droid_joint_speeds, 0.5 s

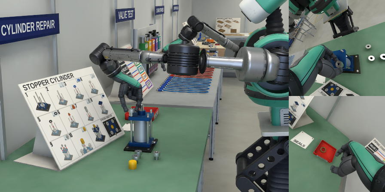R joints 46 74 -18 128 69 -89 42, 444 -291 231, 0 0 -100, 100 -1 0, 22, tips 15 22 124, 15 73 126, 7 44 74, -10 40 66, -21 39 59. L joints 101 20 -98 50 129 -108 -119, 523 127 149, 0 0 -100, 89 45 1, 12, tips 15 -28 125, 15 -66 126, 7 -45 63, -10 -43 56, -22 -42 51. Torso joints 269. Base. Camera 178 1563 525, 20 -96 -22, -98 -20 0

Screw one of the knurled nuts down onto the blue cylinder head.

[0.00, 0.00, 0.01, 0.00, 0.01, 0.00, -0.01, 0.77, 0.000, 0.000, 0.000, 0.000, 0.000, 0.000, 0.000, 0.000, 0.000, 0.000, 0.000, 0.000, 0.000, 0.000, 0.000, 0.19, 0.86, -0.12, 1.19, -0.12, 1.47, 2.09, 0.82, 0.000, 0.007, 0.000, 0.000, -0.006, 0.000, 0.000, 0.000, 0.007, 0.000, 0.003, 0.004, -0.001, 0.001, 0.004, -0.003, 0.000, 0.000, 0.000]
